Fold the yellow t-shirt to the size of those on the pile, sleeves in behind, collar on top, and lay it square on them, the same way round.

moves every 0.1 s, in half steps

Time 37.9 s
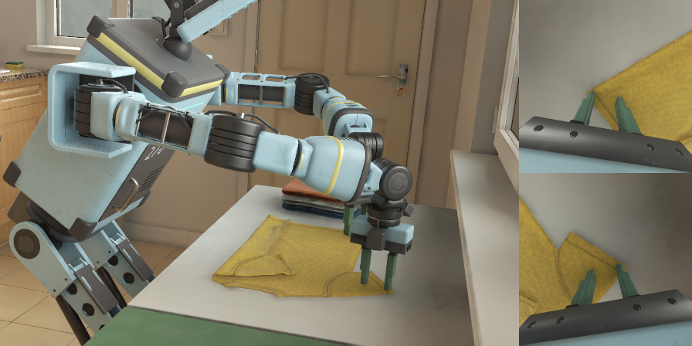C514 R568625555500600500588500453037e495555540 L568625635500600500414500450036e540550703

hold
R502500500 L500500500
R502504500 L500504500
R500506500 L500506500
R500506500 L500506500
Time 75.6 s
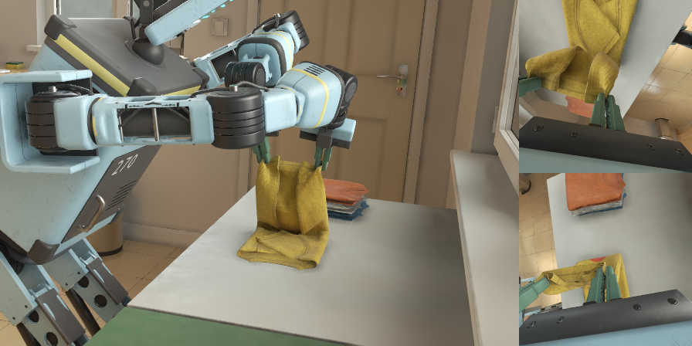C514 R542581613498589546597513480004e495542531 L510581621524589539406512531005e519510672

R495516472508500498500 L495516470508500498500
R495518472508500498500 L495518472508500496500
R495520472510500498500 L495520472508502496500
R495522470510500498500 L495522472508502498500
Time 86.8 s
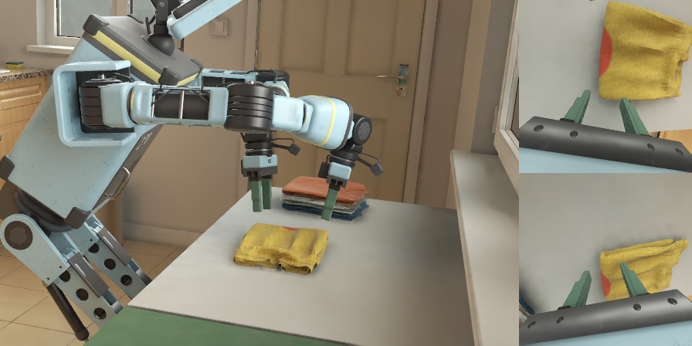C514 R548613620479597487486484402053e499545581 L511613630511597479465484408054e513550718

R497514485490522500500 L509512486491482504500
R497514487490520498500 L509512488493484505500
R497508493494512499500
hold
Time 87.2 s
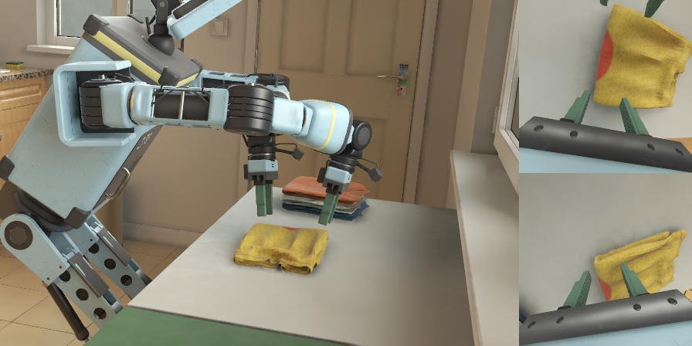C514 R547615618478596485474479406053e499546581 L513615628511596476474480406054e513552717

L500500500
R500500500
L500502500500498500500
R498506500 L498508500
R498514500 L498514500
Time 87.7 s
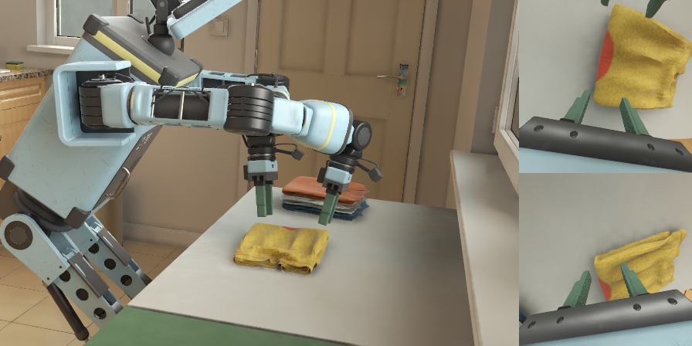C514 R547615618478596485475479406053e499546581 L513615628511596476475480405054e513553717

R496520499 L498518500
R496522499500500502500 L498522498498500498500
R496524499 L498524498
R496522501 L498522500
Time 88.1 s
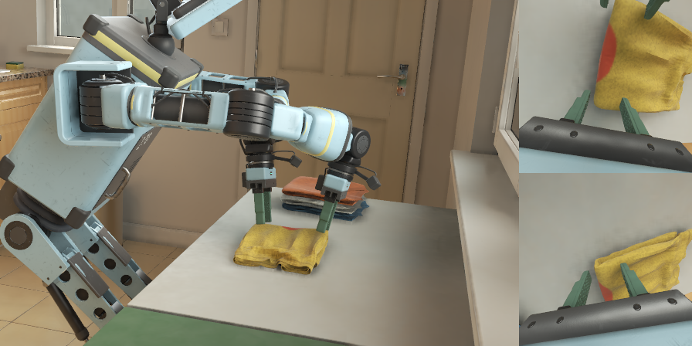C514 R546620618477596485475479406053e500549581 L512620627512596476475479406054e513555717

R496520499 L498520500
R496518499502500502500 L498516500500500498500
L500508500
L500502500
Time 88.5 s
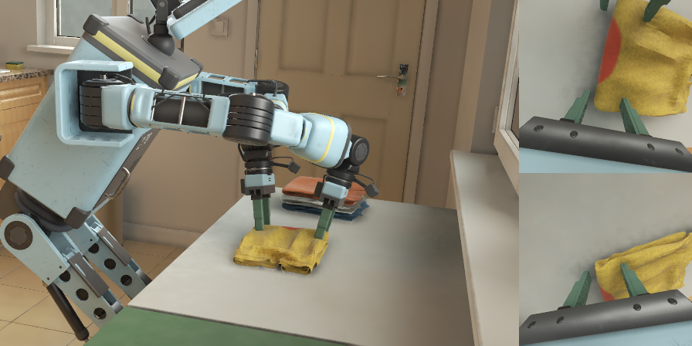C514 R546624618476596485475479405053e500551581 L512623627513596476474480405054e513557716

hold
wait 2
R500502500 L500502500
R500504500 L500504498
hold
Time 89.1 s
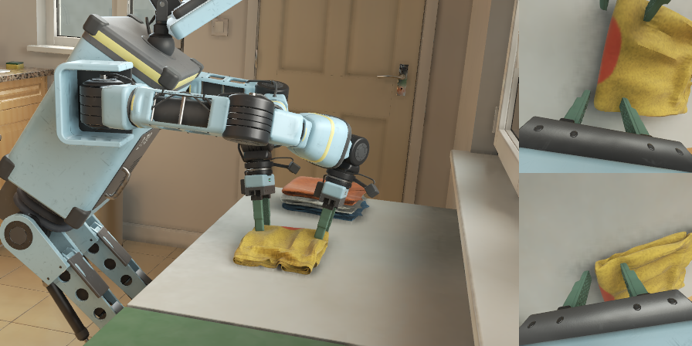C514 R546624618476596485475479405053e500551582 L512624627513596476474480405054e513557716

R500504498 L500502500
R498504500 L500504500
R498504500
R498504500 L500504498
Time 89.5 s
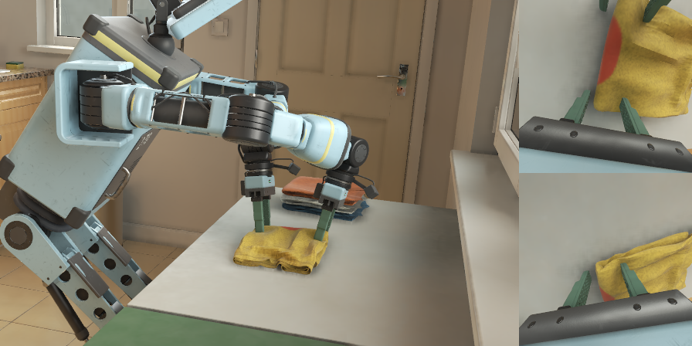C514 R546624618476596485475479405053e500551581 L512624627513596476474480405054e513558716

R498504498 L500504498
R500504498
R500504500 L500504500
R500506500
hold
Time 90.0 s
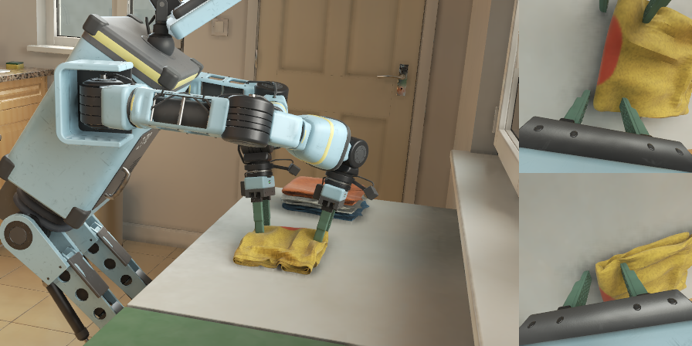C514 R545625618476596485475479405053e500552581 L512625627513596476474480405053e512558716

hold
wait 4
R500504500498500500495 L500504500500500500494
R500504502 L502502502
R499504504500500500494 L502502502500500502494
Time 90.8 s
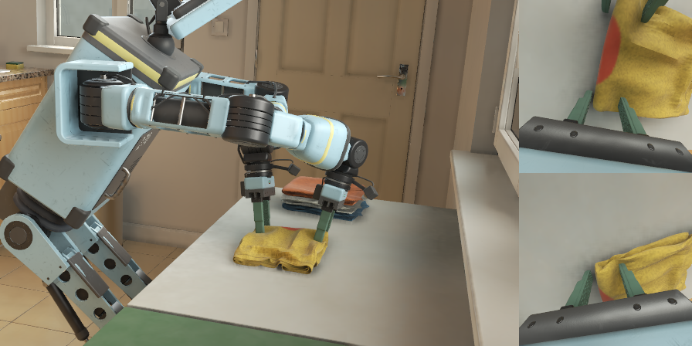C514 R545625618477596485475479406043e500552581 L512625627513596476474480405043e512558716

R501502506 L503502505
R501502506500500500494 L503502505500500500490
R501502506 L503502507500500500490
R501500504500500500490 L501502506500500500496
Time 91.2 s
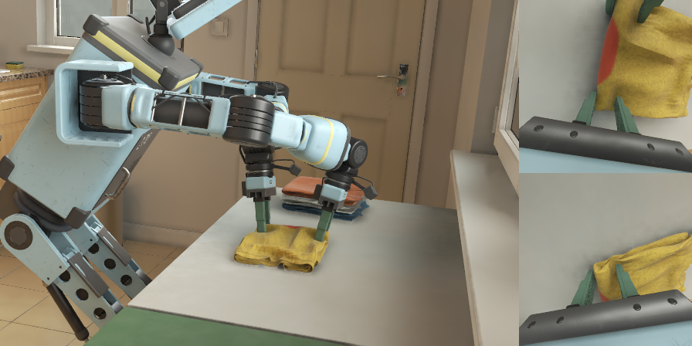C514 R546625619477596485475479406029e500552582 L513625628513596476474479406029e513558717

R503502507500500500490 L501502504
R501502506500500500503 L503502505
hold
R500502500
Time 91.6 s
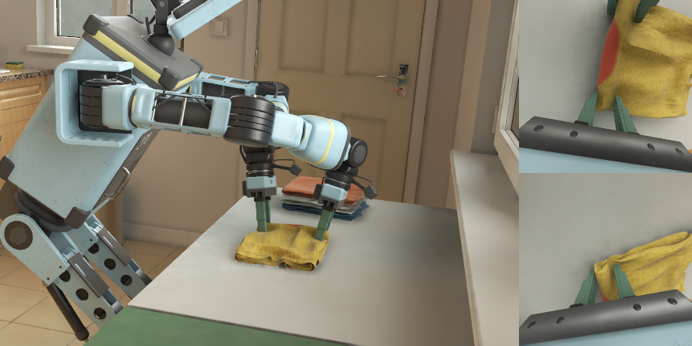C514 R546625620477596485475479406030e500552583 L513625629513596475474479406029e513558718

L500502500
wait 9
R502500500502500500491 L500502500500500500492
R502502502 L502502502
R501502504500502500490 L503502505500500500491
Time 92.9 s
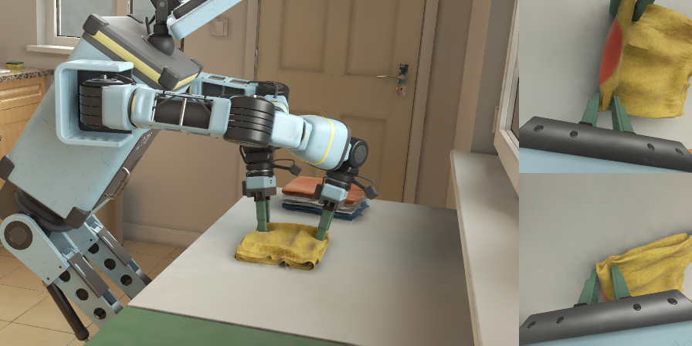C514 R546625620476596485475479405021e500552583 L513625629513596475474479406022e513558718

R501502506500500500495 L503502507
R501504506500500500490 L503502507502500500494
R501504506 L501502506
R503504507500500500494 L501504506500500500494
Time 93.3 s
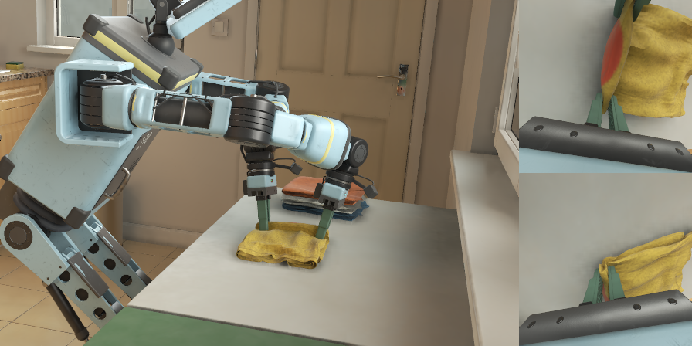C514 R546625621476596485474479406012e500552584 L513625630513596476474479406012e513558719

R503504505500500500494 L501504504500500500494
R501504504 L501504504
hold
hold
hold
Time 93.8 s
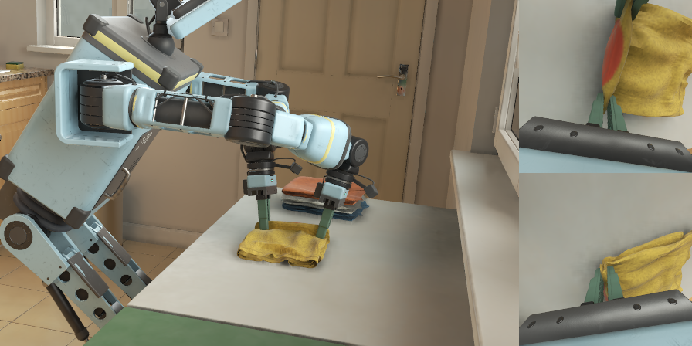C514 R546625622476596485474479406009e501552585 L513625631513596475474479406009e513558720

R502486500504498499500 L500488502504500499500
R503468503506498499500 L499472504507500497500
R503460503506500499500 L502462502507500497500
R501458504506500499500 L502458502506500499500
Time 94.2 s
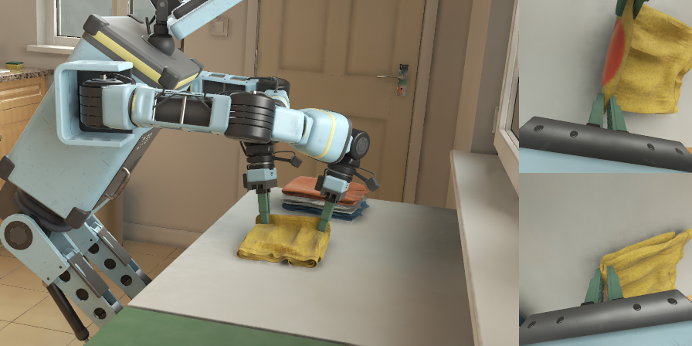C514 R547620622477597488475482405009e500550583 L513620631514597478474483405008e513555719

R501456504507500497500 L501454504506500499500
R503454505 L501454504504500499500
R503450505504500499500 L501452504505502497500
R503450505506502499500 L503450507507502497500
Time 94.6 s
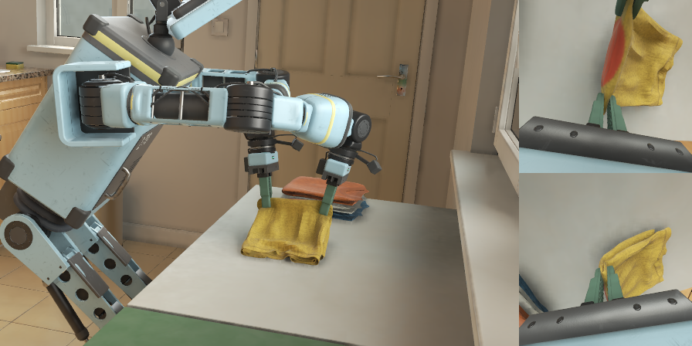C514 R547609623478597492475486404008e499545581 L514609632515597482474487404008e513548719

R503448503506504499500 L503446507506502499500
R503444503504504499500 L505444507506504499500
R503440505504506499500 L506440510504506499500
R503440505504508499500 L507440514504508499500
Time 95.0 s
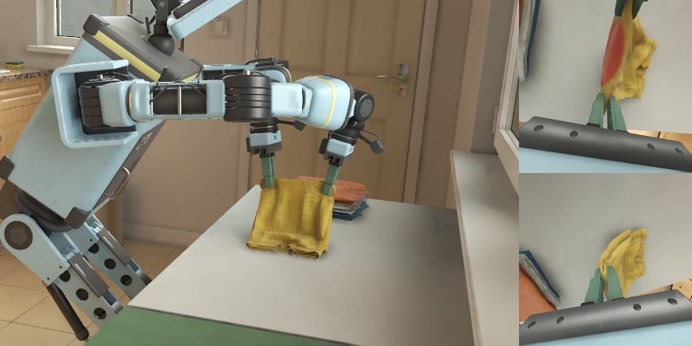C514 R548597624479598497471491405008e498539579 L515597634516598486471491405008e513541719

R505438503507510497500 L507440516506510499500
R505442503507510497500 L509440514507512497500
R505442503506512499500 L511442517507512497500
R505444505506514499500 L510444519507512497500
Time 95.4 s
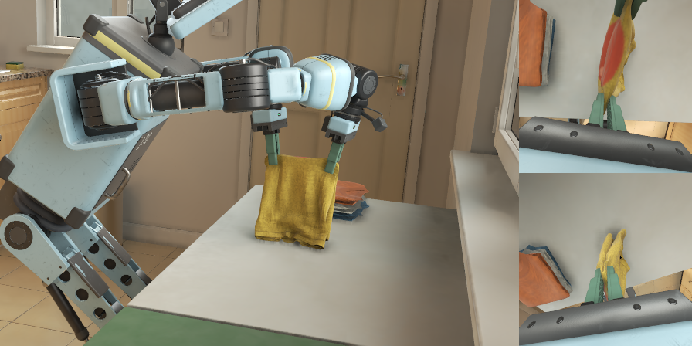C514 R549584625480598503463496407008e497534579 L516584638516598489463496407008e512534721

R507444508507514497500 L513446523507514497500
R508446508507518495500 L517444526507518497500
R510444508507522495500 L522444531509522496500e492464519
R510444508509526496500 L527444535510524494500
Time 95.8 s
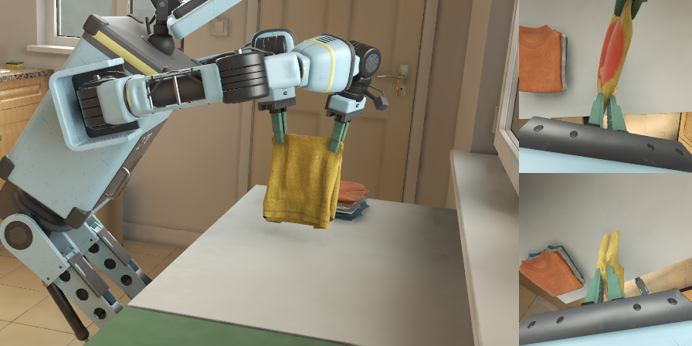C514 R550571626484598511451502413008e496529579 L520571643518598492451502413008e511527724

R512446511510528494500 L531446537510528494500
R514452511510530494500 L532450540510530494500
R514458513508530493500 L536456543510530494500
R513464515508530493500e492476500 L538464543508530493500
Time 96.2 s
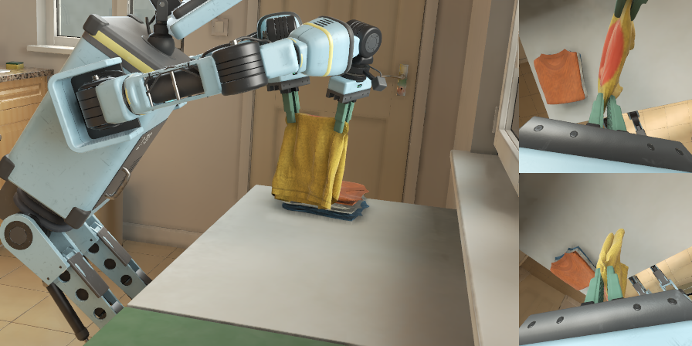C514 R553560629492598520433510426008e494524578 L528560652521598495433511426008e509522731

R515472518508530493500 L538474541506530493500
R515480518506528493500 L540480541505528495500
R514486519503528495500 L541484540505528495500
R514490519503526495500 L539488535505526495500
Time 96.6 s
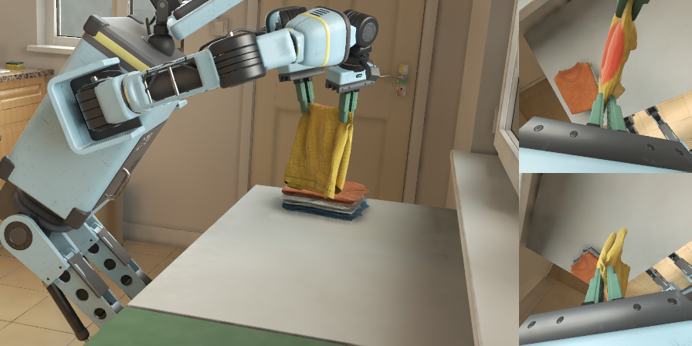C514 R556555633502597525419516443008e493521579 L536555661524597494419516443008e509522738

R510494512503516497500 L524494522503516497500
L508498508
hold
hold
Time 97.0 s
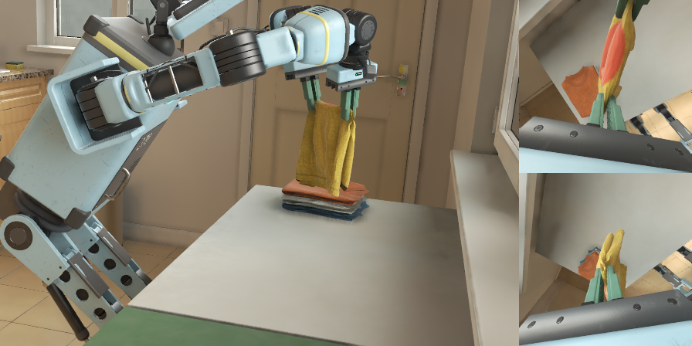C514 R558555634505596526416518449008e493520579 L540554664525597493416518449008e509522740

hold
hold
hold
hold
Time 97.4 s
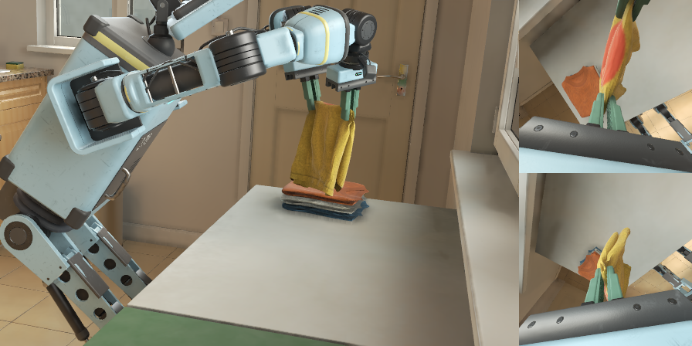C514 R558555634505596526416518449008e493520579 L540554664525597493416518449008e509522740

hold
hold
hold
hold
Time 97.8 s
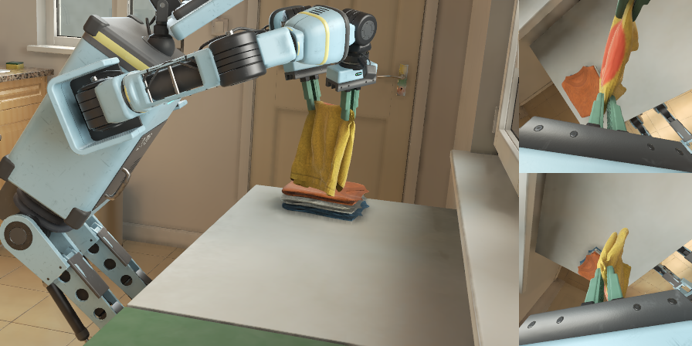C514 R558555634505596526416518449008e493520579 L540554664525597493416518449008e509522740

hold
hold
hold
hold
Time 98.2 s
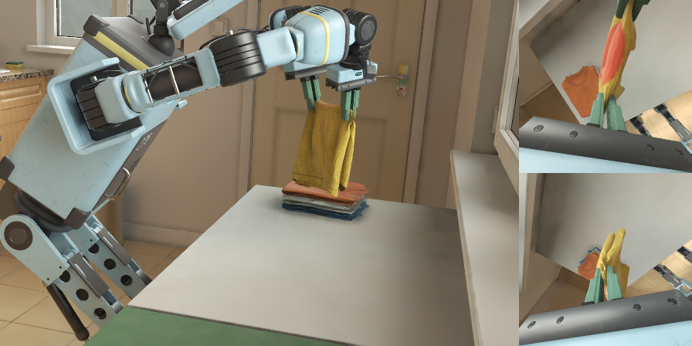C514 R558555634505596526416518449008e493520579 L540554664525597493416518449008e509522740

hold
hold
hold
hold
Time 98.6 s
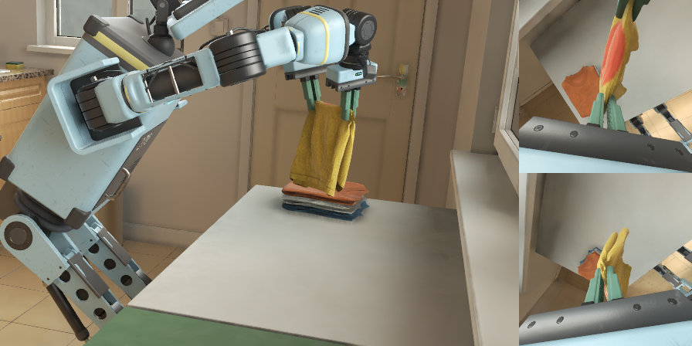C514 R558555634505596526416518449008e493520579 L540554664525597493416518449008e509522740

hold
hold
hold
hold
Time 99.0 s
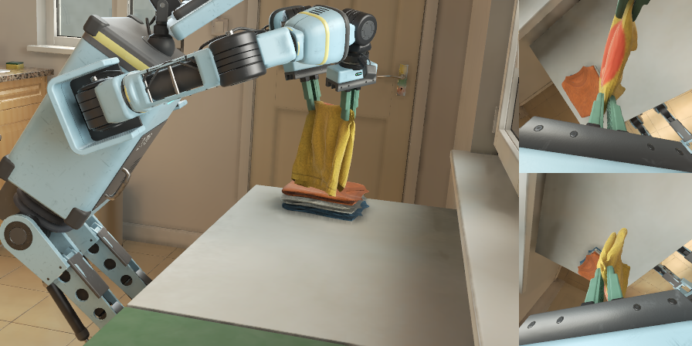C514 R558555634505596526416518449008e493520579 L540554664525597493416518449008e509522740

hold
hold
hold
hold
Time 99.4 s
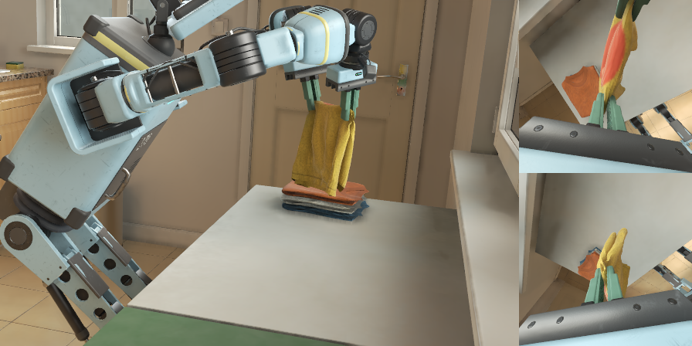C514 R558555634505596526416518449008e493520579 L540554664525597493416518449008e509522740

hold
hold
hold
hold
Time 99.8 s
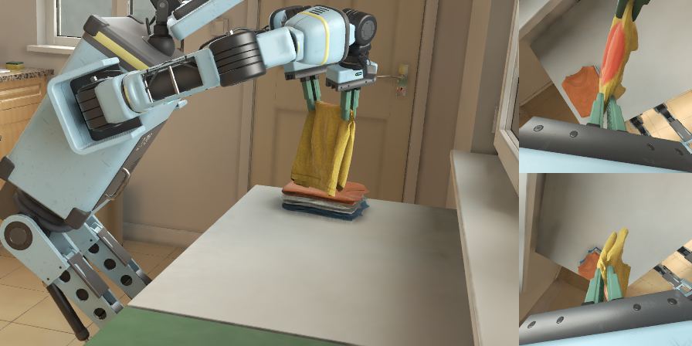C514 R558555634505596526416518449008e493520579 L540554664525597493416518449008e509522740

hold
hold
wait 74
R503498505500506498500 L508498508500508498500
R506496511501512496500 L519496518503514497500
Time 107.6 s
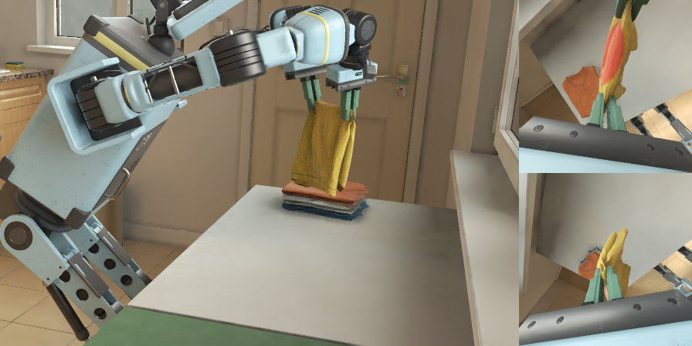C514 R558554635506596526415518450008e493520579 L540554664525596493415519451008e509522741

R509494516503514497500 L523496525503516497500
R509496516503516495500 L527496526503516495500
R510496519504518493500 L531496527503518495500
R512496519502518492500 L535496528502520492500
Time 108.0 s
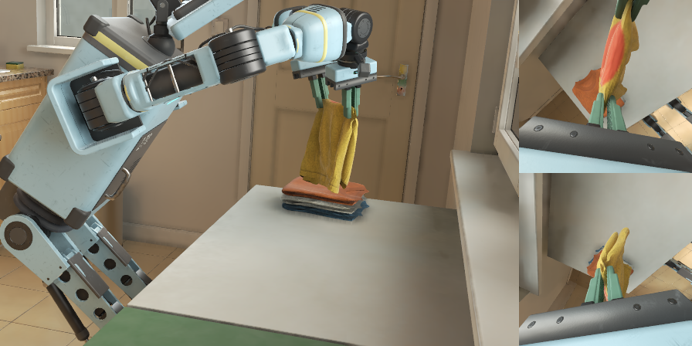C514 R560553638513595527411523461008e492519580 L546553670528596492410523463008e509523745

R516498522502518492500 L538496531502520492500
R517498524504520491500 L542498532504520491500
R522498523503520488500 L545498530504522491500
R522498523503520488500 L549498531503524488500
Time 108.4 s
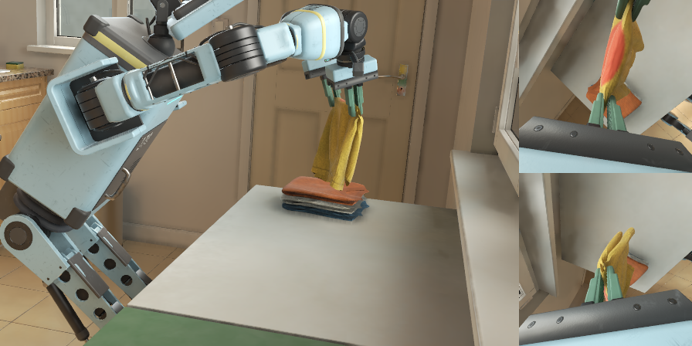C514 R564553643524594526408530475008e493518582 L556553677532594489407530478007e509525750

R523498527503522488500 L550498533503522488500
R525498528503522488500 L550500531503522488500
R527500528501522486500 L553500530501522488500
R529500529501522486500 L555500530501522486500
